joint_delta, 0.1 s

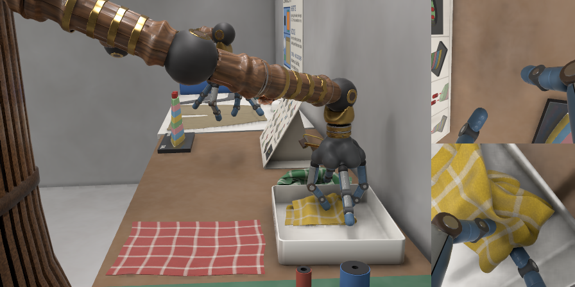R joints 6 64 -83 42 66 -75 37, 826 -25 37, 0 0 -100, 100 1 0, 33, tips 0 -26 179, 145 0 158, 0 26 178, -143 0 161. L joints 89 63 -94 110 64 -95 76, 533 530 168, 0 0 -100, -57 -82 0, 70, tips 0 45 179, 146 0 157, 0 -45 179, -146 0 158. Torso joints 458. Base. Camera 589 -1220 522, -6 97 -26, 100 5 -4

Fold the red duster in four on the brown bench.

R501500500502500499501501t500499500i501500499m500501500r497500497 L500500500500500500500499t500500500i500500500m500500500r500500500 B500500500
